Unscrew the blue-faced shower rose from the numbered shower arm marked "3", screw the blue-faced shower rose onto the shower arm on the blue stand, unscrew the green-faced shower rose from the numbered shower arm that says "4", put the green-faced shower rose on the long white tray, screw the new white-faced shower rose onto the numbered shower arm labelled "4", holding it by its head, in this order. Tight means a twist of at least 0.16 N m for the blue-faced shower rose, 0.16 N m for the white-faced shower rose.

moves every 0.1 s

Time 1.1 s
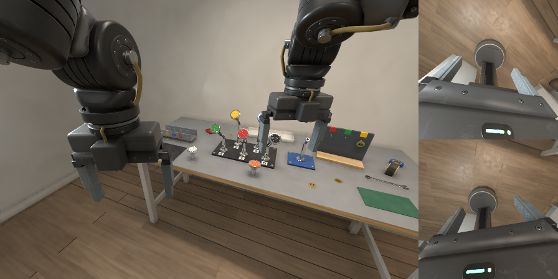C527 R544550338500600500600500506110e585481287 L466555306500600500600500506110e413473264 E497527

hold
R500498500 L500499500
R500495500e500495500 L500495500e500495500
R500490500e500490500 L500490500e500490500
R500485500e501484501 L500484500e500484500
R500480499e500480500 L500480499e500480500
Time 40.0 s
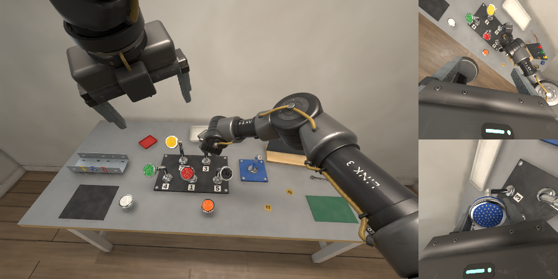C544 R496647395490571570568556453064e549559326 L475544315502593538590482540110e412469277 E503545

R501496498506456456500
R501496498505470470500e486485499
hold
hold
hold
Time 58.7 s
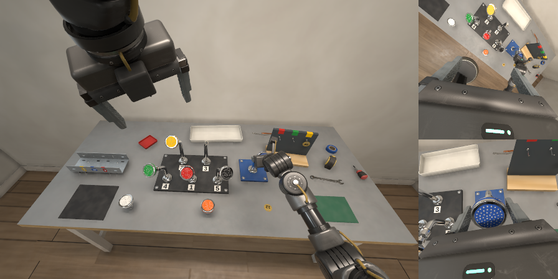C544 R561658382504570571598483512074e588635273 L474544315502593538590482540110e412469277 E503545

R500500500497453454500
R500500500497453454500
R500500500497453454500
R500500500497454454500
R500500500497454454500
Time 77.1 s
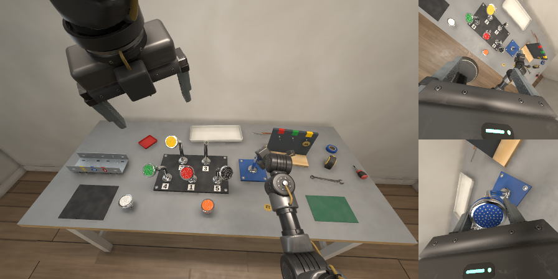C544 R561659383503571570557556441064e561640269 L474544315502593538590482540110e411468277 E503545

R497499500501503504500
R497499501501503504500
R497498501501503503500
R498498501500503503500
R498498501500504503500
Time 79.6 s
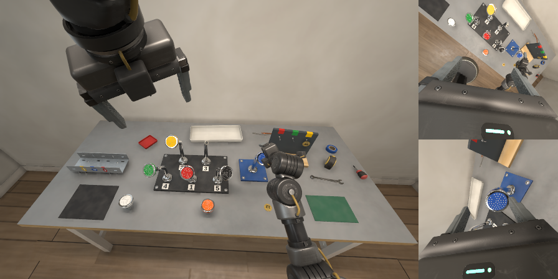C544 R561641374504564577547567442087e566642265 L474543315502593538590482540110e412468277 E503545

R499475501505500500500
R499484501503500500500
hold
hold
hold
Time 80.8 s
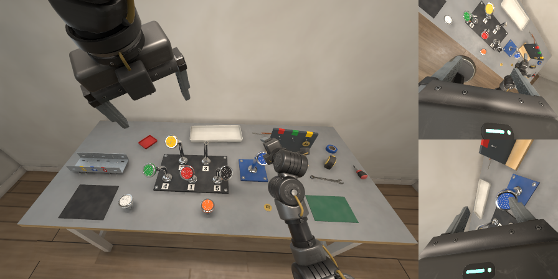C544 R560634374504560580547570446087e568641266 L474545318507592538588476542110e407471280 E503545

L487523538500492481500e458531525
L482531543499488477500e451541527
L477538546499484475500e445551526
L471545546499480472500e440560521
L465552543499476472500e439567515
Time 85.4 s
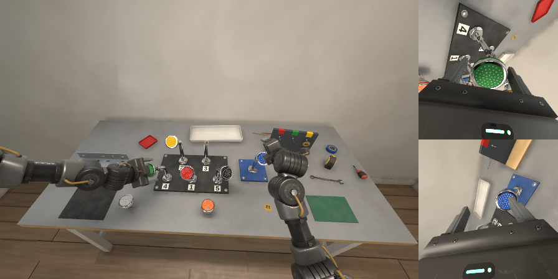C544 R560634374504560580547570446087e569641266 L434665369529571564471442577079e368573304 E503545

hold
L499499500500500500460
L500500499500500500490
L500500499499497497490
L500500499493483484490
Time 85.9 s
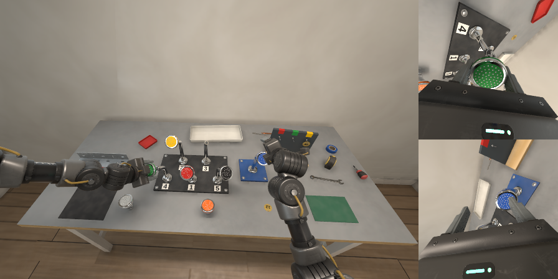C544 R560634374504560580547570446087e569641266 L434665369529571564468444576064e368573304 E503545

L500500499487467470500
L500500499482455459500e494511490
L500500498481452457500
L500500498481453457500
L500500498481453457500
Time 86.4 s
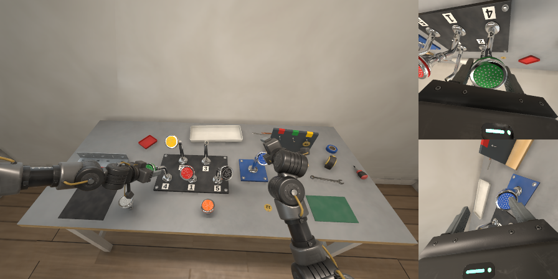C544 R560634374504560580547570446087e569641266 L433664369529571564407507535064e366578299 E503545

L500500498482453458500
L500500498482453458500
L500500498481453458500e498511492
L501500498481452457500
L501500498481452457500
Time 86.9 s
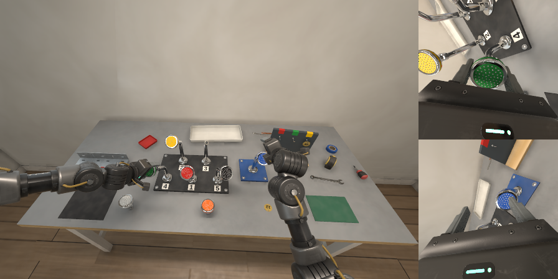C544 R561634374504560580547570446087e569641266 L433664369529570565438566456064e364584295 E503545

L501500498481453458500
L501500498481453457500e499510492
L501500498481453457500
L501499498481453457500
L501499498481453457500
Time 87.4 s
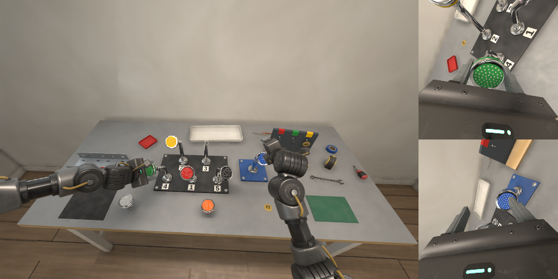C544 R561634374504560580547570446087e569641265 L433665369529571565537554424064e364589290 E503545

L501499498481453458500
L501499498481453458500
L501498498481453458500e500510493
L500498498481453457500
L500497498482453458500
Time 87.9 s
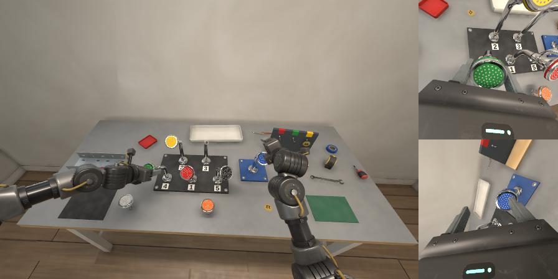C544 R561634374504560580547570446087e569641266 L433664368529571564594492466064e364595286 E503545

L500497498482453458500
L500497497481452457500e501510491
L499497497482455460500
L499497497489470474500
L499497497495486488500
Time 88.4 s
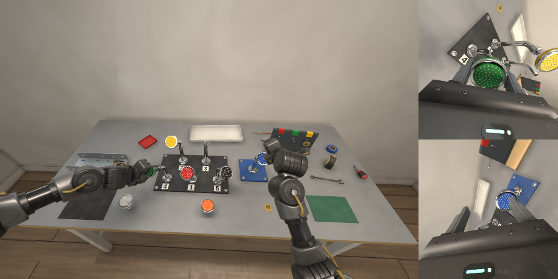C544 R560634373504560580547570446087e569641265 L433664368529571564566436541064e365600282 E503545

hold
hold
hold
L500499498500500500500
hold
hold
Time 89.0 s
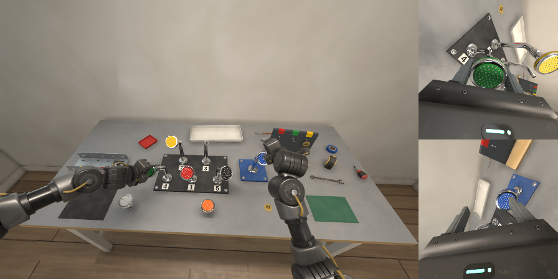C544 R560634374504560580547570446087e569641266 L433664369529571564564436542064e365600283 E503545

hold
L499498498500500501510
L498497497502503504500
L498497497508517517500
L499498498514533531500
L501500500518544540500
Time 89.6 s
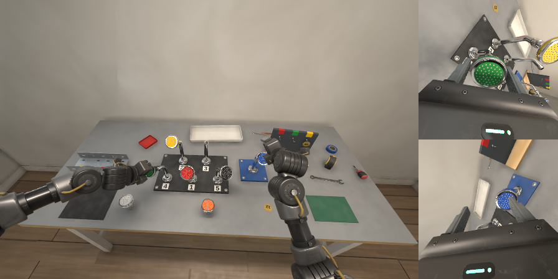C544 R561634374504560580547570446087e569641266 L433664368528571565582447522074e364599284 E503545

L501501502518546542500
L500501502519546543500e499487511
L500500501519547543500
L500500500519547543500
L501500500519546542500
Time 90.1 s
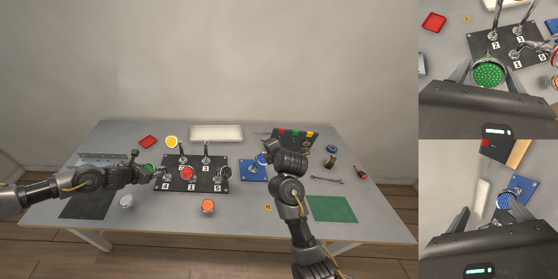C544 R560634374504560580547570446087e569641266 L433664368528571565587509452074e364593288 E503545

L500501500519546542500
L500500500519546542500e500487509
L500500500519547543500
L500499500519546542500
L500500500519547543500
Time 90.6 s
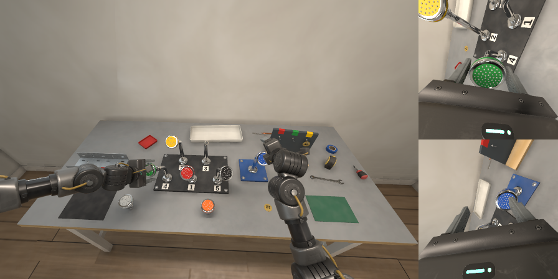C544 R561634374504560580547570446087e569641266 L433664369529570565496569427074e364588291 E503545

L500500500519546543500
L500500500519546543500
L500500500519546542500e502487510
L501500500519547542500
L501499500519547543500
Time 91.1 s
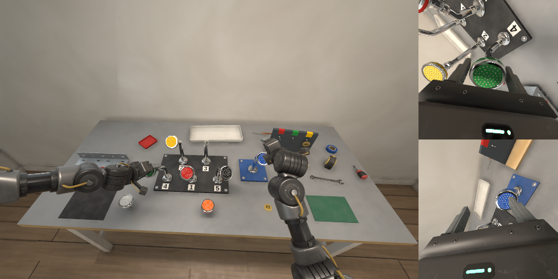C544 R561634374504560580547570446087e569641266 L433664369529570565418553478074e364582296 E503545

L500500499519546543500
L500500500519546542500
L500500500519547543500e505488511
L500500500519546542500
L500500500519547543500
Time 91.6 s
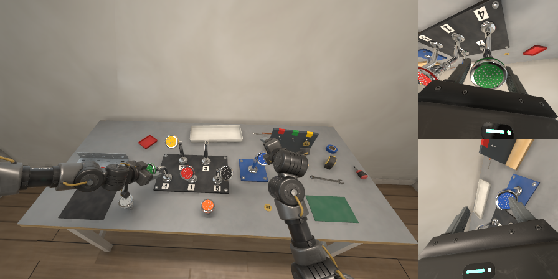C544 R561634374504560580547570446087e569641266 L433664369529571565424476560074e366577300 E503545

L500500500517544540460
L500499500512531528460
L500500499505513512460
L500500499495488489490e499503498
L500500499487468471490
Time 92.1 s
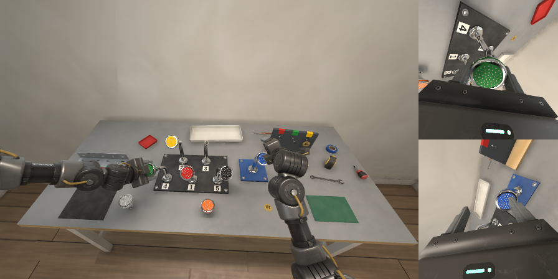C544 R561634374504560580547570446087e569641266 L433664369529571564462446576064e367574302 E503545

L500500499482456460490
L500500499481453457500e495511490
L500500499481452457500
L500500499481453457500
L500500499481453457500
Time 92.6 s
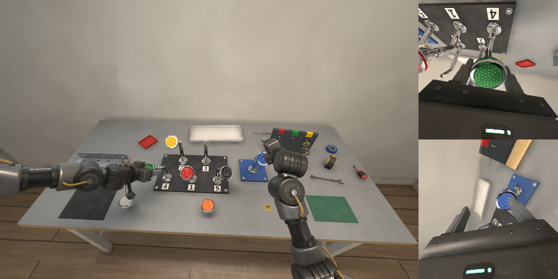C544 R561634374504560580547570446087e569641266 L433664369529571564405514527064e365580298 E503545

L500500499482453458500
L500500499482453458500e498511492
L500500499481452457500
L500500498481452457500
L500500498481454458500
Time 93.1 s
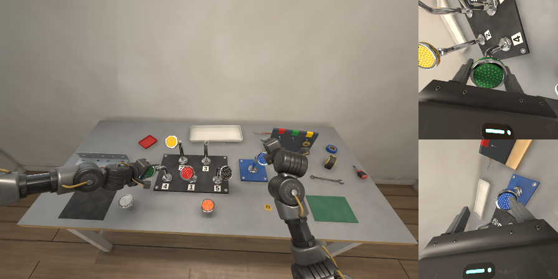C544 R560634374504560580547570446087e569641266 L433664369529571565447568449064e364585293 E503545

L500500498481453458500
L500500498481453457500e499510492
L500500498481453457500
L500500498482453458500
L500500498482453458500
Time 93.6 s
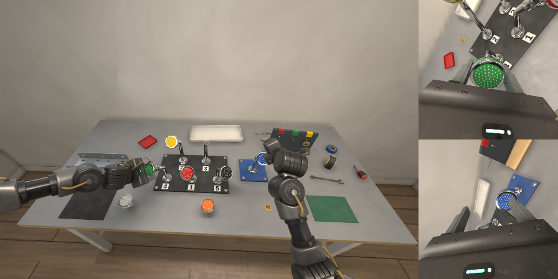C544 R560634374504560580547570446087e568641266 L433664368529571564546549426064e363590289 E503545

L500499498481452457500
L500499498482453458500e500510492
L500499498482453458500
L499498497482453458500
L499498497481452458500
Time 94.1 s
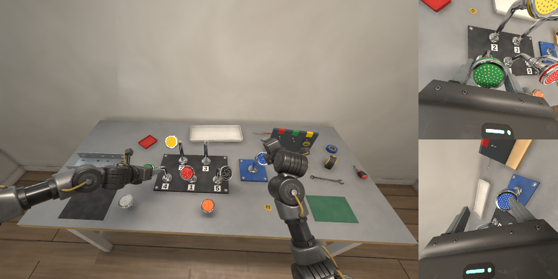C544 R560634373504560580547570446087e569641265 L433664368529571564596477481064e364596285 E503545

L499498497481452458500
L499498497482456461500e501509493
L499498497488469473500
hold
hold
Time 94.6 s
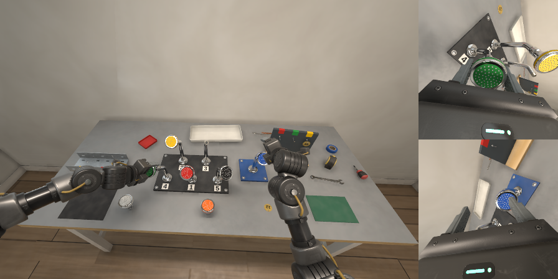C544 R560634373504560580547570446087e569641265 L433664368529571564564436541064e364600282 E503545

hold
L500499499500500500500
hold
hold
hold
L500500500500500500500
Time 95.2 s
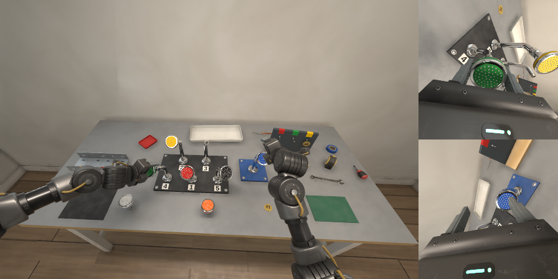C544 R560634374504560580547570446087e569641266 L433664368529571564564435542064e365600283 E503545

hold
hold
hold
L500500499500500500510
L500499498500500501500
L499498497501503504500
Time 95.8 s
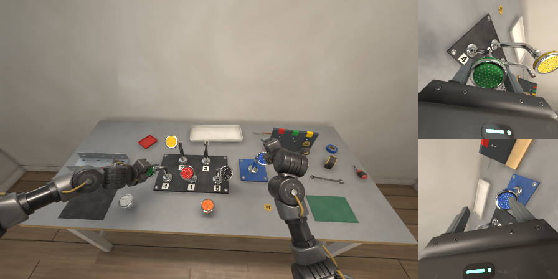C544 R560634374504560580547570446087e569641266 L433664368529571564564436542066e365600283 E503545

L499498497507517517500
L500498499514533530500
L501500500518544540500
L501501501519547542500
L501501501519547542500e499487510
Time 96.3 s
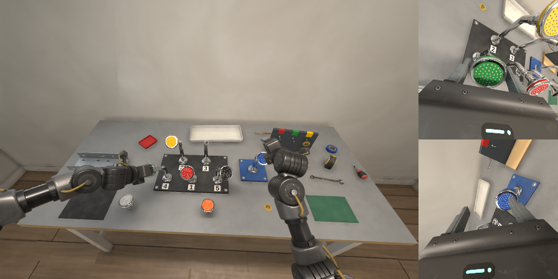C544 R560634374504560580547570446087e569641266 L433663368528571565595472489074e364596285 E503545

L500501501519546542500
L500500501519546542500
L500500500519546543500
L500500500519546543500
L500500500519546543500e500488509
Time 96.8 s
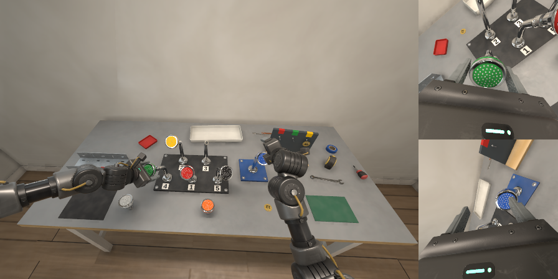C544 R561634374504560580547570446087e569641266 L433664368528571565554544428074e363591289 E503545

L500500500519546542500
L500499501519547542500
L500500500518547543500
L500499500519546543500
L501500499519547543500e502488510
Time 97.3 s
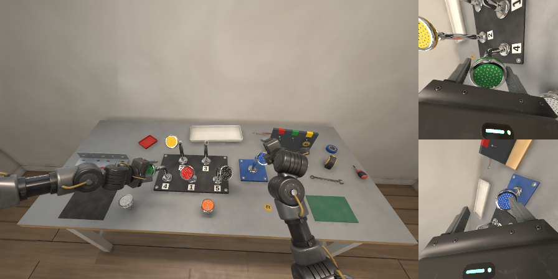C544 R561634374504560580547570446087e569641266 L433664368529571565465570438074e364586293 E503545

L501500499519546542500
L501500500519546542500
L500500500519546542500
L500500500519547542500e503487510
L500499500519547543500
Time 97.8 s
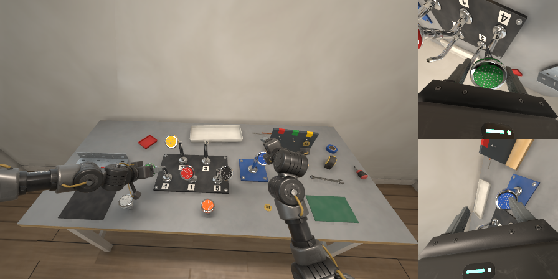C544 R560634374504560580547570446087e569641266 L433664368529570565404522519074e365581297 E503545

L500500500519546543500
L500500500519546542500
L500500500519547543500
L500500500518544540460e506487511
L500500499512530528460
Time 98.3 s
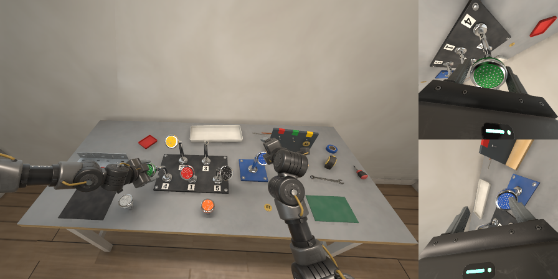C544 R561634374504560580547570446087e569641266 L433664368529571565454451574074e367575302 E503545

L500500500505513512460
L500500499495488489460
L501500499487468470490
L501500499482456460490
L501500499480453457490
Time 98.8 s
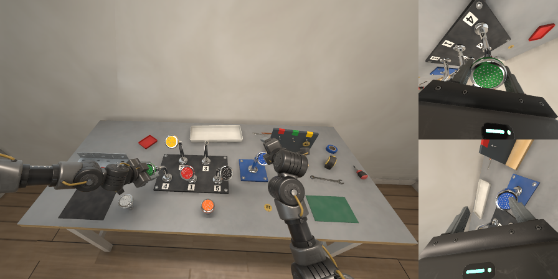C544 R561634374504560580547570446087e569641266 L433664368529571565439461569064e366576300 E503545

L501500499481453457500
L501500499481453457500e496511491
L500500499481453456500
L500500499481453457500
L500500499481453457500
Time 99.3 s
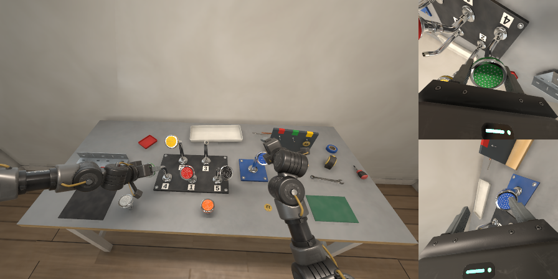C544 R560634374504560580547570446087e569641266 L433664368529571564409542494064e364582296 E503545

L500500499482453457500
L500500499482453458500e499511492
L500500499482454458500
L500500499481453457500
L500500499481453457500
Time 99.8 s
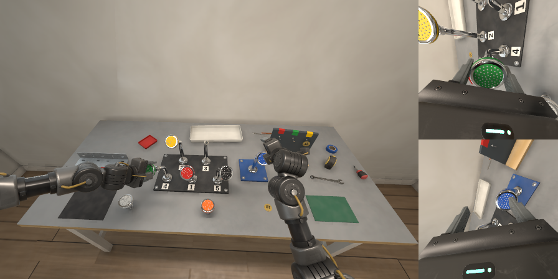C544 R560634374504560580547570446087e569641266 L433664368529571564485570430064e363587292 E503545

L500500499482453457500e499510492
L500500499482453457500
L500500499482453458500
L500499498482452458500
L500499498481452457500
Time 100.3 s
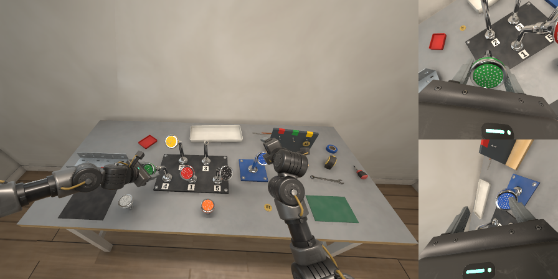C544 R560634374504560580547570446087e569641266 L433663368529571564576523440064e363592288 E503545

L500499498481452457500e500511491
L500499498481452458500
L499498497481452458500
L499498497481452458500
L499498497482455461500e501509492
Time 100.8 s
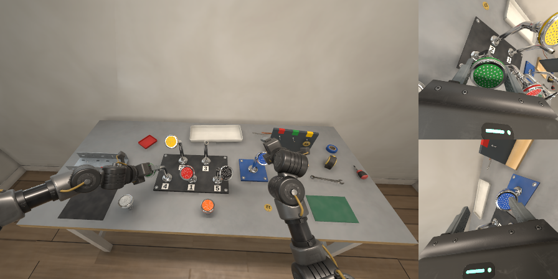C544 R560634373504560580547570446087e569641265 L433663368530571564590456507064e364598283 E503545

L499498497488470474500
L499498497495486489500
hold
hold
L500499499500500500500
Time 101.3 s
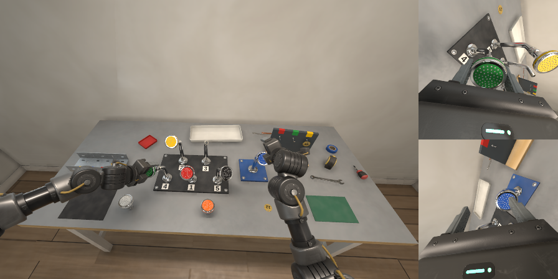C544 R560634373504560580547570446087e569641265 L433663368529571565564435541064e364599282 E503545

hold
hold
hold
L500500500500500500500
hold
hold
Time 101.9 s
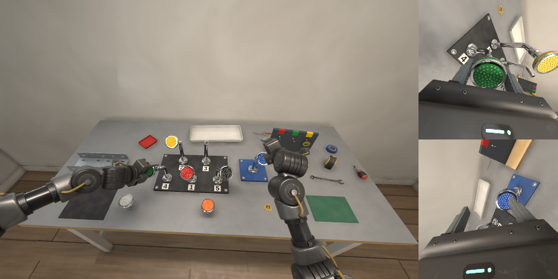C544 R560634374504560580547570446087e569641266 L433663368529571565564435542064e364600283 E503545

hold
L500500499500500500510
L500499498500500501500
L499498497501503504500
L499498497507517517500
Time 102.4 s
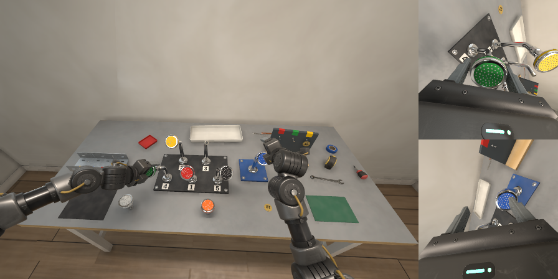C544 R560634374504560580547570446087e569641266 L433663368529571564565436541074e364599282 E503545

L500499499514533531500
L501501501518544540500
L501501502519547542500
L500500501519547543500e498487509
L500500500519546542500
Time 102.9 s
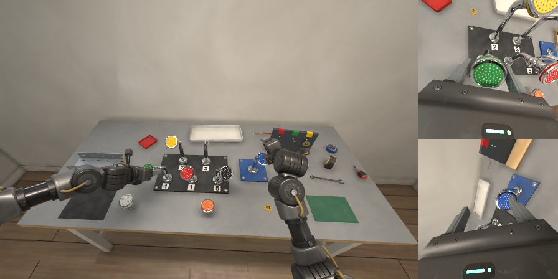C544 R560634374504560580547570446087e569641266 L433663368528571565594493466074e363595285 E503545

L500500500519547543500
L500501500519546542500
L500500501519546543500e500488509
L500500500519547543500
L500499500519547543500
